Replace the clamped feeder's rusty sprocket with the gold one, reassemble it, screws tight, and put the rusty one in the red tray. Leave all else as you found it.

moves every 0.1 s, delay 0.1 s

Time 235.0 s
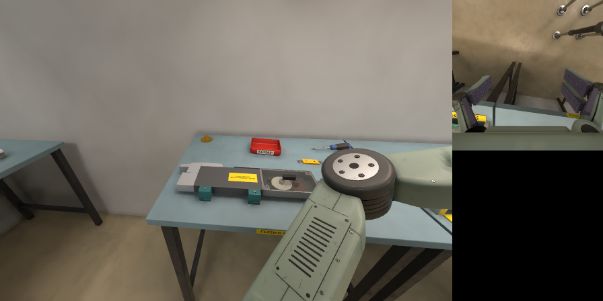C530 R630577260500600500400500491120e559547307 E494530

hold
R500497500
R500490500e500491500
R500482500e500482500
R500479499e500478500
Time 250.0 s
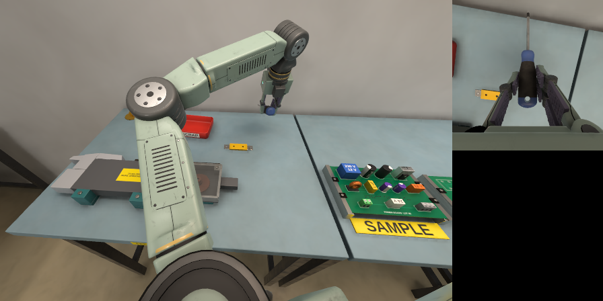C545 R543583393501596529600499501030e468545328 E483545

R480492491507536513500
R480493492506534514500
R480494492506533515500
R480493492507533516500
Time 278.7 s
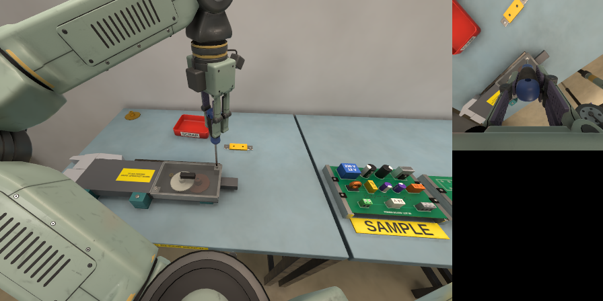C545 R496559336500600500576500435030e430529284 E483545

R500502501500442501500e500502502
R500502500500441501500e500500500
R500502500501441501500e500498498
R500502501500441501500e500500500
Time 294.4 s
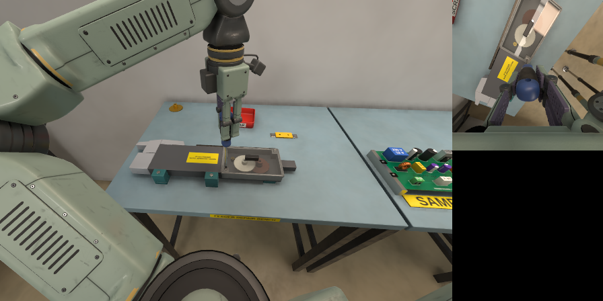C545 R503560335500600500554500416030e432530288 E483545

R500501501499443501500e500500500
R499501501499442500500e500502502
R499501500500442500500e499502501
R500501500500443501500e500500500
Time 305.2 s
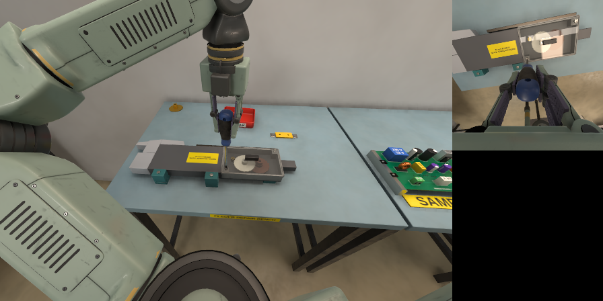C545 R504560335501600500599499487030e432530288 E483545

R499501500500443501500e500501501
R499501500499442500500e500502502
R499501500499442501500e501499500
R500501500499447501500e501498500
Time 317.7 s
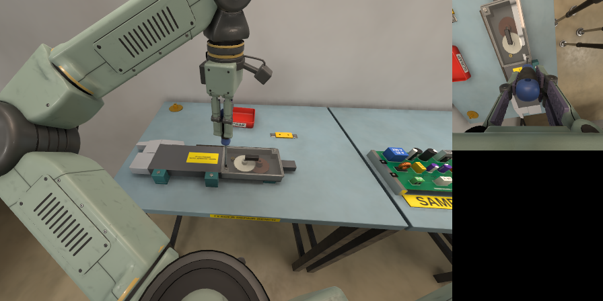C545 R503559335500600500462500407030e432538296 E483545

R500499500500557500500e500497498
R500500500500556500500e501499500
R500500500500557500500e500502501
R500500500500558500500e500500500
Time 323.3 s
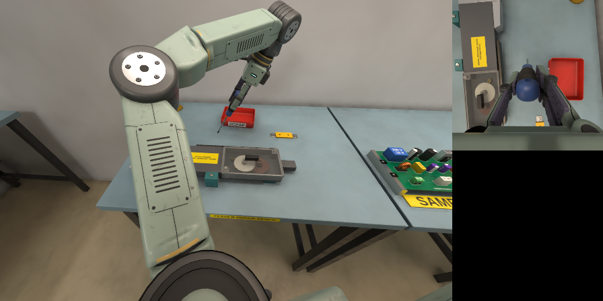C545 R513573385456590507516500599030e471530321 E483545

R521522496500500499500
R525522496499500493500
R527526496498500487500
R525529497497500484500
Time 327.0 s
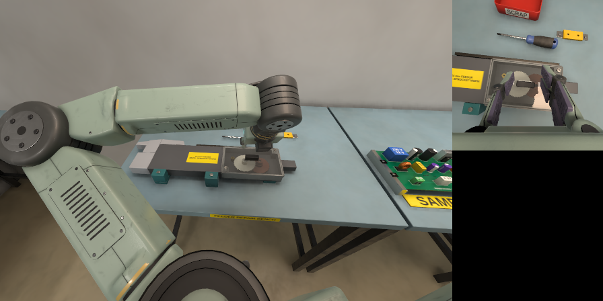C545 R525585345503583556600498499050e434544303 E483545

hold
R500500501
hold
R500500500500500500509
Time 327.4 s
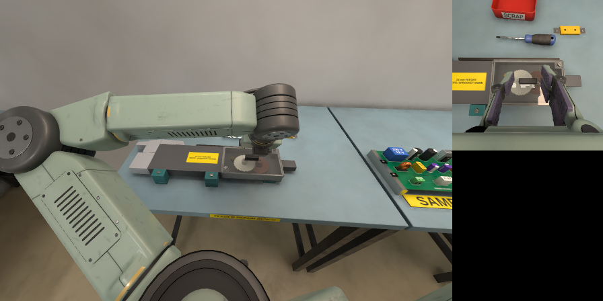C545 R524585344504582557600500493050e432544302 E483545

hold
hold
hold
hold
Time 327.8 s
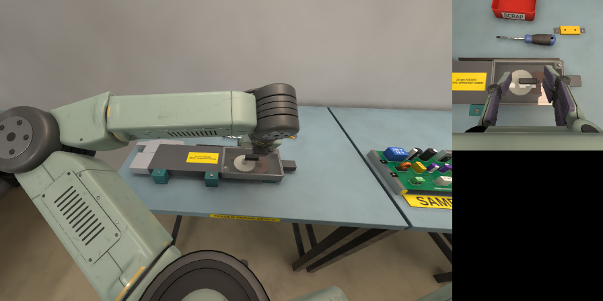C545 R524585344504582557600500493059e432544302 E483545

hold
R501508500
R501517500
R501520501
R500518501
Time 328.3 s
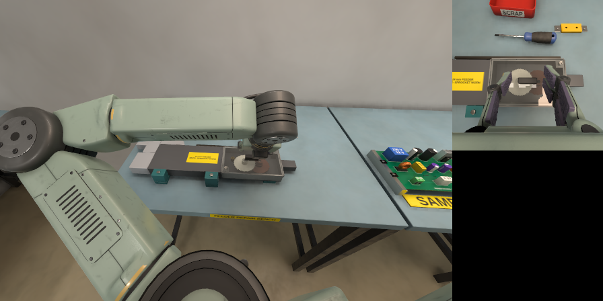C545 R525589344504582557600500493059e432545302 E483545

R500511500
hold
hold
R500500500500500500460
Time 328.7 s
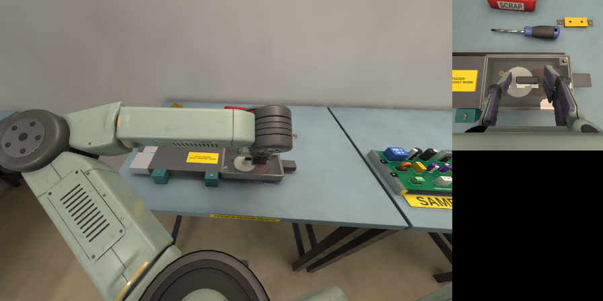C545 R525594344504582557600500493059e432547303 E483545

R500500500500500500460
R500500500500500500460
R500500500500500500460
R500500500500500500460
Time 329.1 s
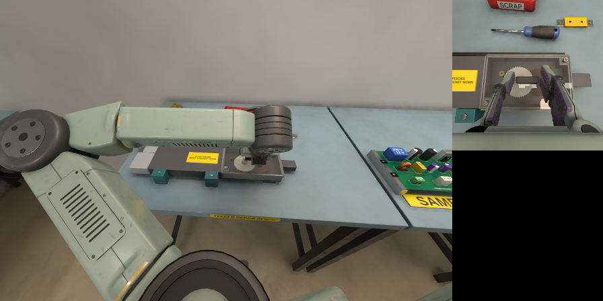C545 R525594344504582557600500493044e432547303 E483545

R500500500500500500490
R500500500500500500490
R500500500500500500490
hold
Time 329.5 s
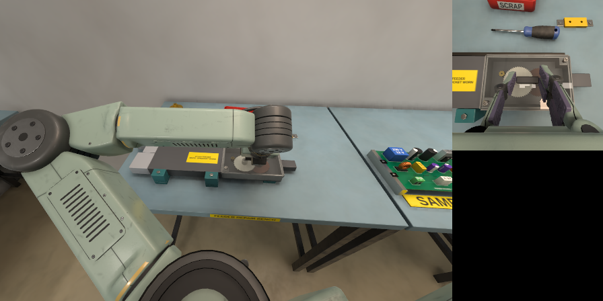C545 R525594344504582557600500493043e432547303 E483545

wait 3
R500499500
R500497500
R500495500
R500494500
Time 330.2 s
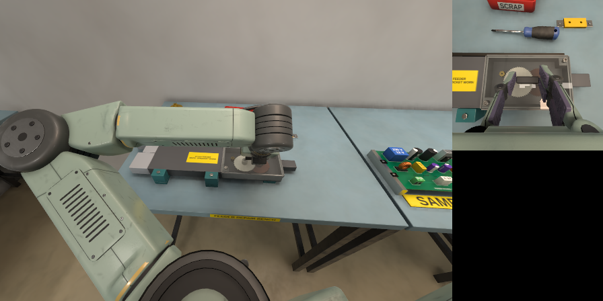C545 R525593344504582557600500493043e432546303 E483545

R500495500
R500497500
hold
hold
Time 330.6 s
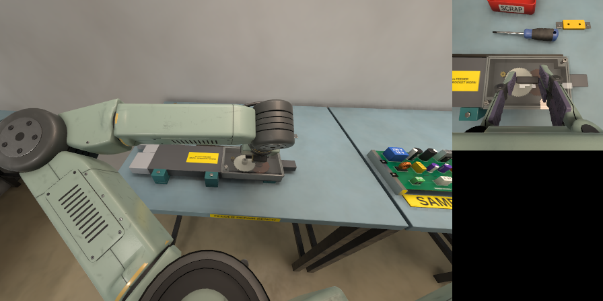C545 R525591344504582557600500493043e432546303 E483545

R505490497
R513481493
R528485485e526491525
R540495478e542494538
R546500475500500500500e551484534
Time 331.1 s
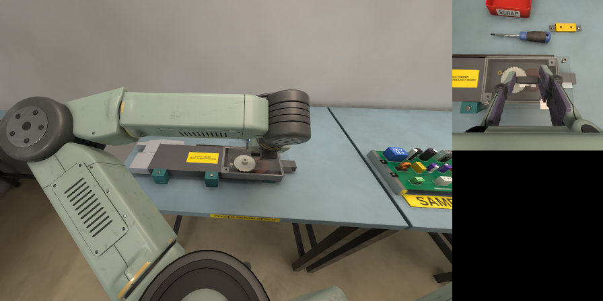C545 R531586341504582557600500493043e439543308 E483545

R547500474e555485532
R547499474e560492531
R546500475e560489522
R547500475e562492519
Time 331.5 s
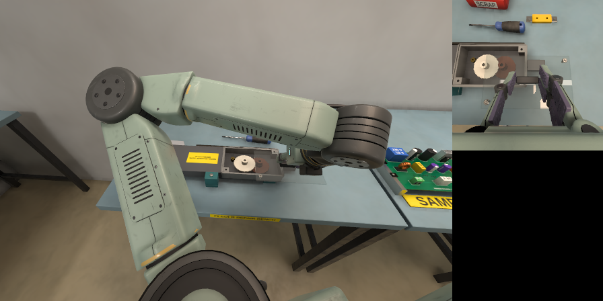C545 R551586329504582557600500493043e463537322 E483545

R546501474e564499517
R542506477e558499510
R535513481
R522522487
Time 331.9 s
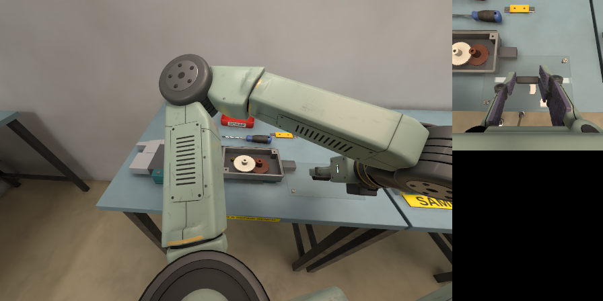C545 R571587318503582557600501494043e491535328 E483545

R508529495
R501531499
R500528500
R500519500
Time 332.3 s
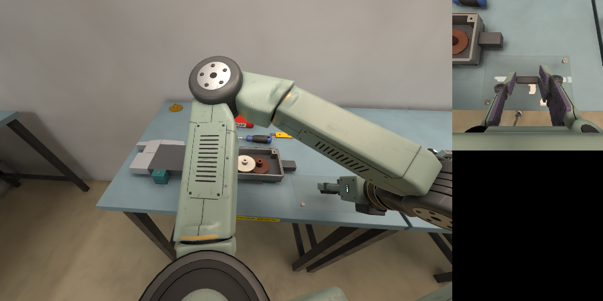C545 R577599315504582557600500493043e500537330 E483545

R499512500
hold
R500501500
hold
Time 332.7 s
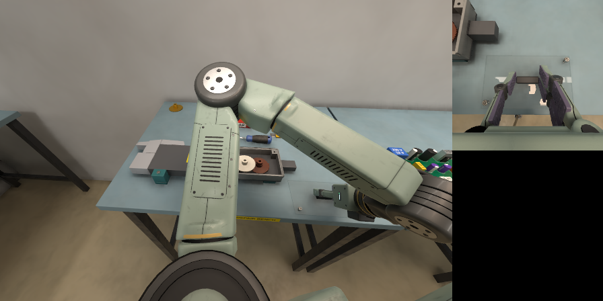C545 R577605315504582557600500493043e502539331 E483545

hold
R500500500500500500511
hold
hold
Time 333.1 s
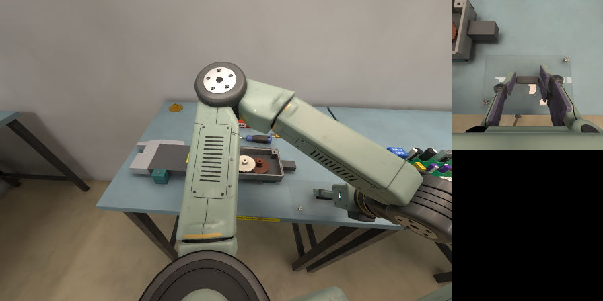C545 R577605315504582557600500493047e502539331 E483545

hold
R500498500
R500487500
R498475501
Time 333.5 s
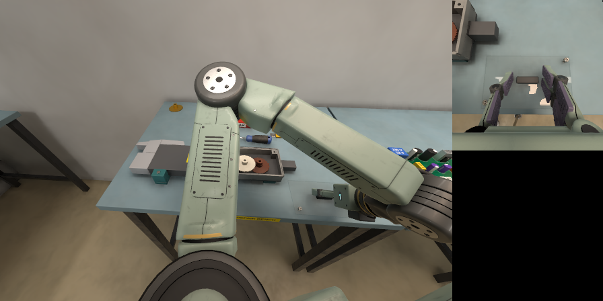C545 R577604315504582557600500493054e502539331 E483545

R486471507
R473474514e459500498
R460485520
R452496524499500500500
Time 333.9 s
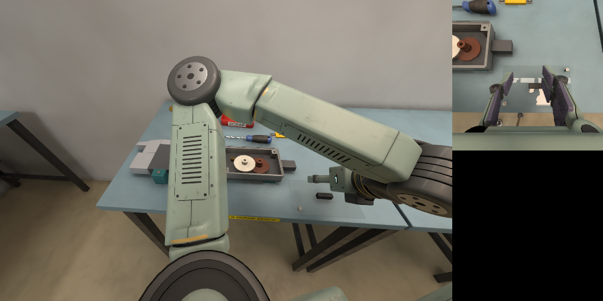C545 R569592319504582557600500493054e491536329 E483545

R450500525
R449501526
R449501526
R449500526e438529474
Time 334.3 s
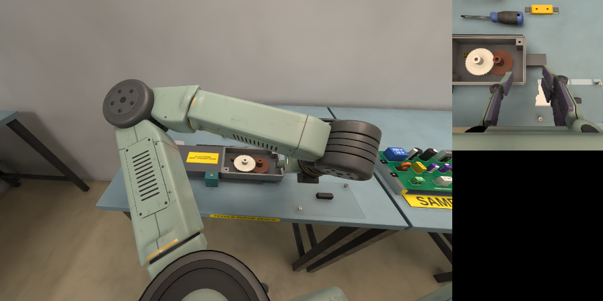C545 R546592331505583556600499493054e461544325 E483545

R450500525e442520464
R451500524499500501500e447510456
R461500519e462510464
R472500514
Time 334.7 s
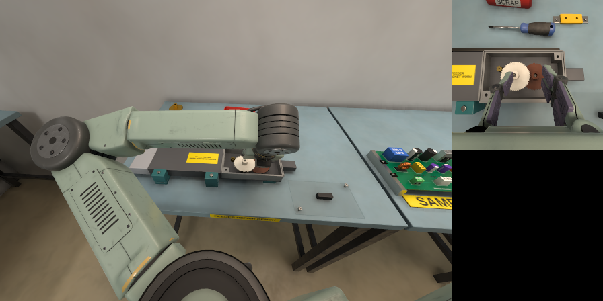C545 R525592341504583555600500492054e435554309 E483545

R485500508
hold
hold
hold
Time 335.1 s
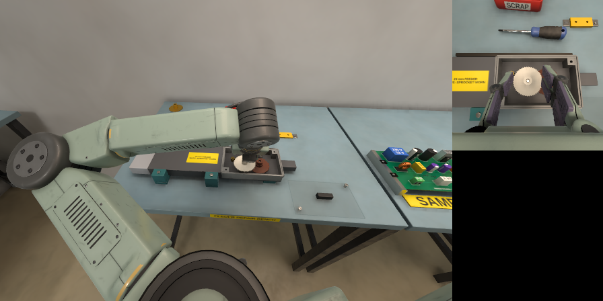C545 R519592344504583556600500492054e428557302 E483545

R500501500500499500482
hold
hold
hold
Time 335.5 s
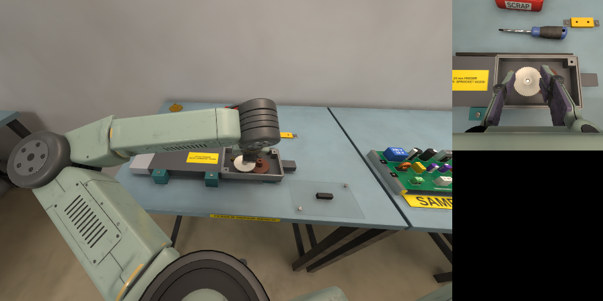C545 R519592344504583556600500493042e428557303 E483545

hold
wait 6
R500507500
R500514500
R500516500
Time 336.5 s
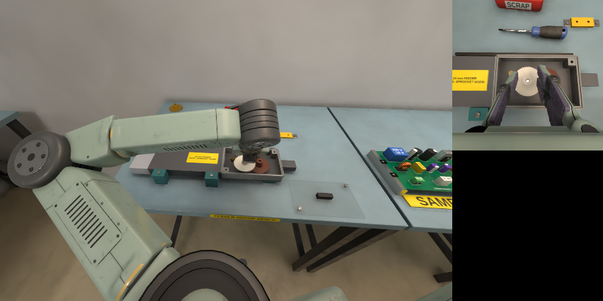C545 R519594344504583556600500493036e428557303 E483545

R501514499
R501508500
R500503500
hold
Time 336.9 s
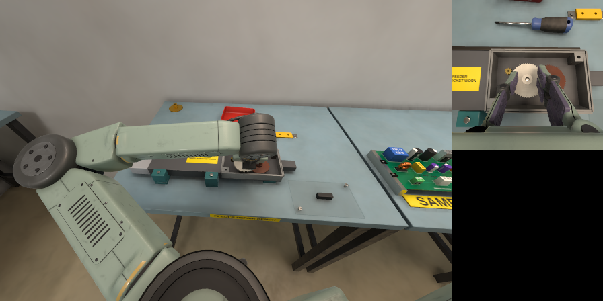C545 R519599344504583556600500493036e428559303 E483545

hold
R500500500500500500464
hold
hold
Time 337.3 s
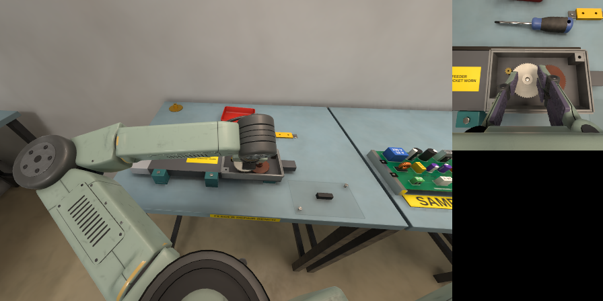C545 R519599344504583556600500493034e428560303 E483545

hold
hold
hold
hold
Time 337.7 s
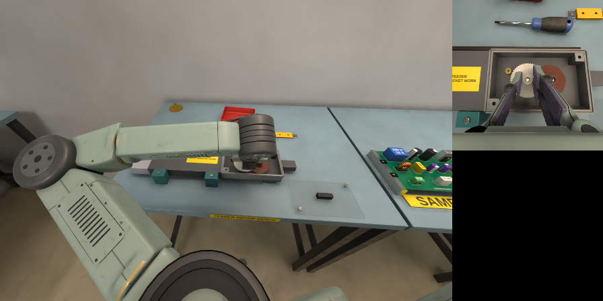C545 R519599344504583556600500493019e428560303 E483545

hold
hold
hold
R500490500
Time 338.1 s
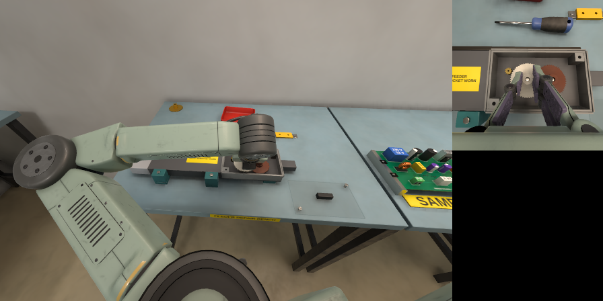C545 R519599344504583556600500493019e428560303 E483545

R498480500
R486477501
R472479502
R457488503
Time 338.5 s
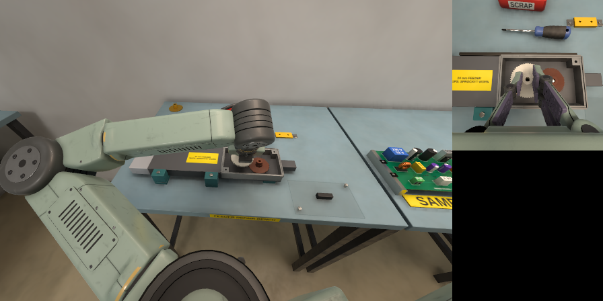C545 R515592344504583556600500493019e426558300 E483545

R445496504
R444501504
R451504503e480532456
R470510502
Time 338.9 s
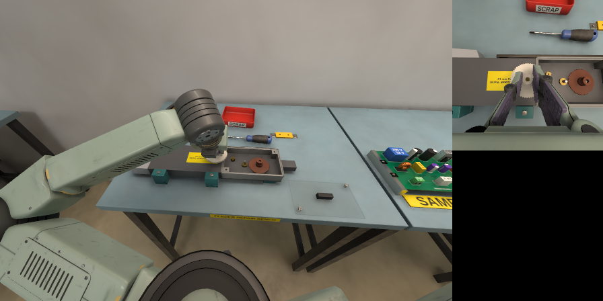C545 R492590346504583556600499493019e413569280 E483545

R489515501
R499510500
R501503500
hold
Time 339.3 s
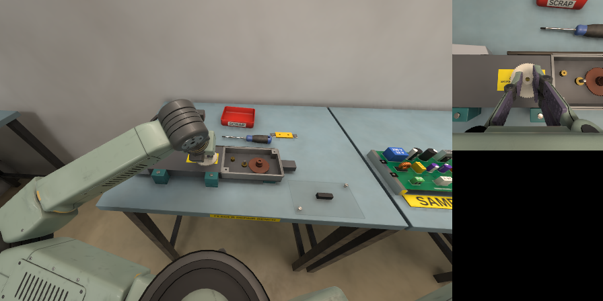C545 R487594346504583556600500493019e411576272 E483545

hold
R500500500500500500517
hold
hold
hold
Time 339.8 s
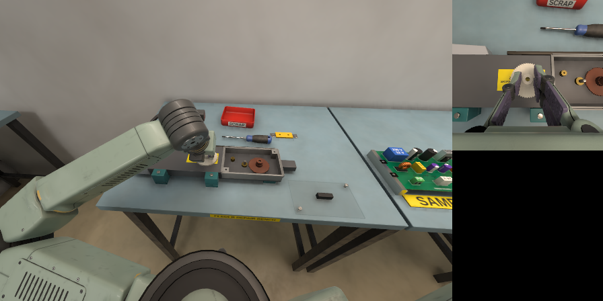C545 R487594346504583556600500493027e411576272 E483545

hold
hold
R502494500
R504482500
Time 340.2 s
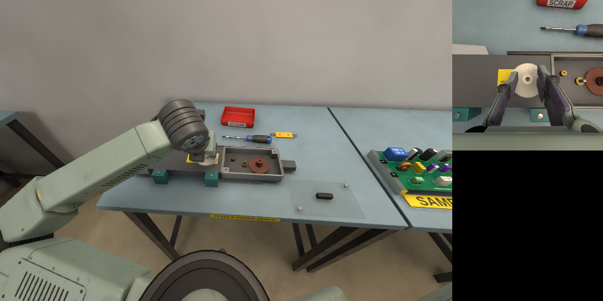C545 R487594346504583556600500493036e411576272 E483545

R516482499
R537494497
R552504497501500500500
R557506497
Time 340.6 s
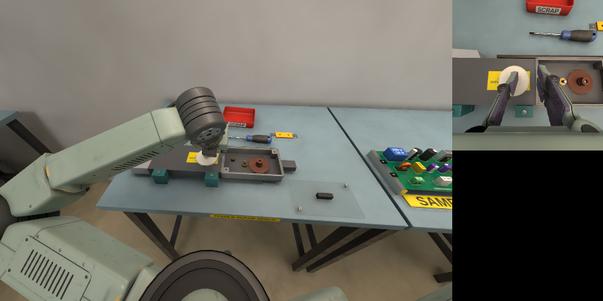C545 R498589346504583556600500493036e414568281 E483545

R557506496e535473553
R555506496501501500500e541476551
R549506496
R537504497
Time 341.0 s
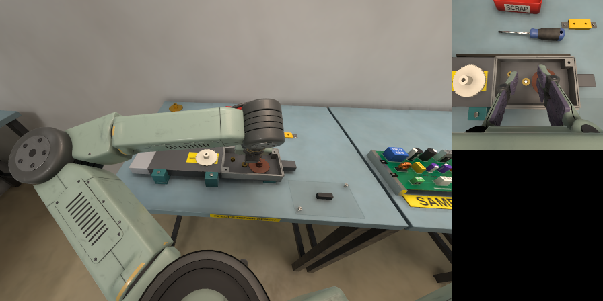C545 R523592344503582557600501493036e429555303 E483545

R524502498
R510501499500500499500
hold
hold
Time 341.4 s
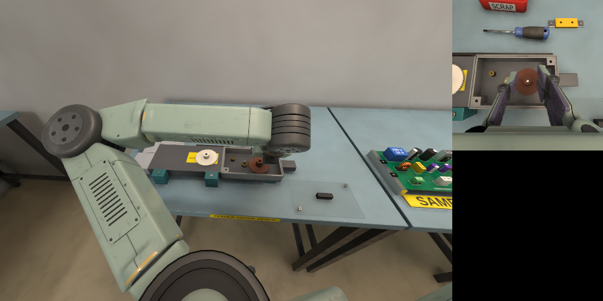C545 R532593343504582557600500493036e439550312 E483545

hold
hold
hold
R500507500
R501514500
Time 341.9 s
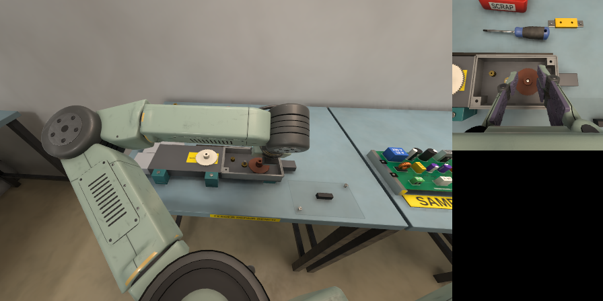C545 R531593343504582557600500493036e439550312 E483545

R501516500
R500514500
R500509500
hold
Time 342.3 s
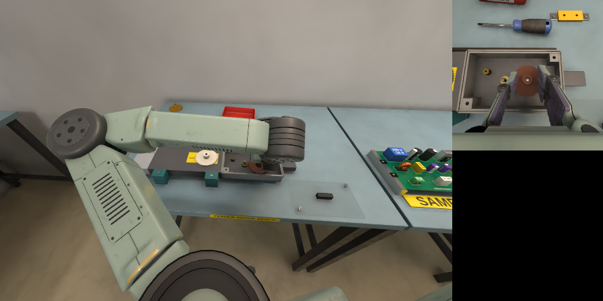C545 R532600343504582557600500493036e439552313 E483545

hold
hold
R500500500500500500464
hold
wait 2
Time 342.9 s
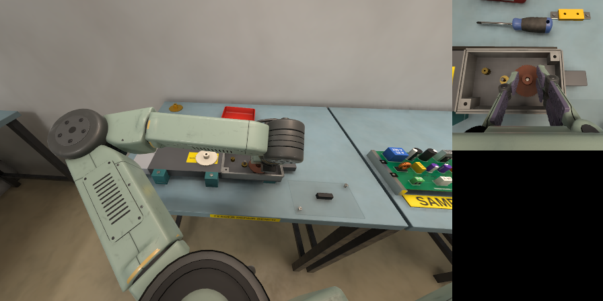C545 R532600343504582557600500493030e439553313 E483545

hold
hold
hold
hold
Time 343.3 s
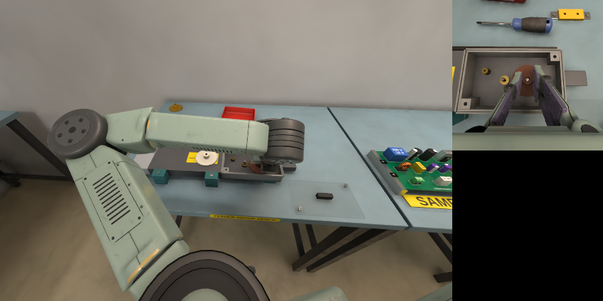C545 R532600343504582557600500493019e439553313 E483545

hold
hold
R500491500
R500482501
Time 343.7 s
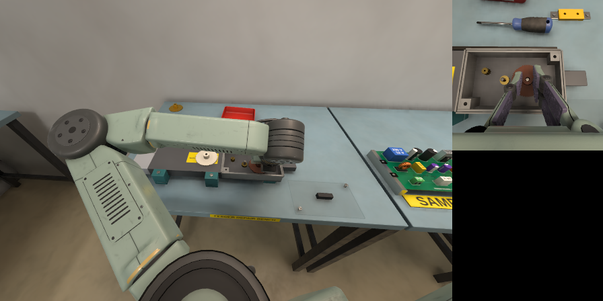C545 R532600343504582557600500493019e439553313 E483545

R499476505
R498476513
R495485530500501500500
R492495545
